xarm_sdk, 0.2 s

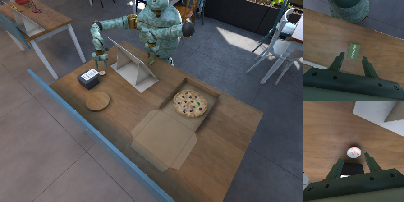R 619 -348 57, 33 1 -94, -5 100 -1, 65. L 363 9 57, 1 1 -100, 34 94 1, 55. Base. Camera 1436 329 924, -57 -17 -80, -29 96 0
right.set_servo_cartesian([618.5, -347.7, 57.3, -179.5, 19.1, -177.2])
right.set_gripper_position(502)
left.set_servo_cartesian([362.8, 8.8, 56.6, 179.4, 0.5, 160.2])
left.set_gripper_position(422)
base.move(0.0, 0.0, 0.0)

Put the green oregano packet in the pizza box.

right.set_servo_cartesian([623.0, -345.7, 34.5, -179.5, 19.1, -177.2])
left.set_servo_cartesian([363.7, 8.8, 30.2, 179.4, 0.6, 160.3])
base.move(0.1, -0.2, 0.0)
